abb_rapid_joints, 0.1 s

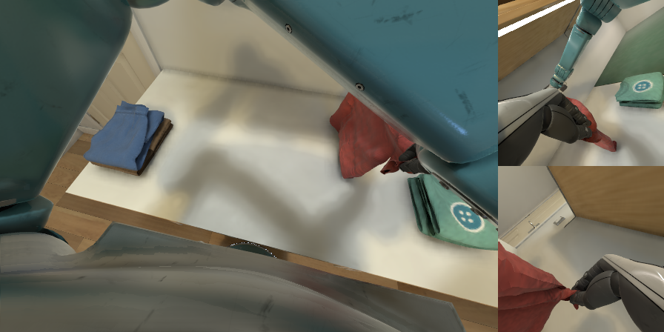R joints 126 50 -128 80 26 24 76, 690 -215 232, 45 48 -75, 51 56 66, 0, tips 15 38 125, 21 50 126, 6 50 125. L joints 131 -14 -89 109 61 -78 98, 353 -205 232, 21 -14 -97, -79 55 -25, 0, tips 15 -39 125, 22 -50 126, 6 -48 125. Torso joints 199. Base. Head 12 62. Camera 179 13 452, 46 10 -88, 21 -98 0
T_ROB_R: MoveAbsJ [126.2,49.9,-128.2,80.4,26.4,24.4,75.5], vmax, fine, tool0;
T_ROB_R: g_MoveTo 0.0;
T_ROB_R: Set_thumb [15.2,37.9,125.4];
T_ROB_R: Set_index [21.4,50.3,125.7];
T_ROB_R: Set_middle [5.7,49.7,125.0];
T_ROB_L: MoveAbsJ [130.8,-13.7,-88.7,109.3,61.2,-78.4,97.8], vmax, fine, tool0;
T_ROB_L: g_MoveTo 0.0;
T_ROB_L: Set_thumb [15.4,-38.8,125.2];
T_ROB_L: Set_index [21.9,-49.7,125.5];
T_ROB_L: Set_middle [5.6,-47.5,124.5];
Set_torso [198.6];
Set_base [0.0,0.0,0.0];
Set_head [12.0,62.0];

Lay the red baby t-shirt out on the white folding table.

T_ROB_R: MoveAbsJ [125.8,47.0,-129.2,80.1,25.8,23.7,76.6], vmax, fine, tool0;
T_ROB_R: Set_thumb [19.9,75.4,106.8];
T_ROB_R: Set_index [18.4,26.3,113.3];
T_ROB_R: Set_middle [4.9,39.5,119.5];
T_ROB_L: MoveAbsJ [130.0,-14.0,-89.6,110.3,62.7,-81.3,101.2], vmax, fine, tool0;
T_ROB_L: Set_thumb [19.4,-75.3,106.6];
T_ROB_L: Set_index [17.8,-25.5,112.7];
T_ROB_L: Set_middle [4.9,-37.3,118.4];
Set_base [0.0,-0.1,0.0];
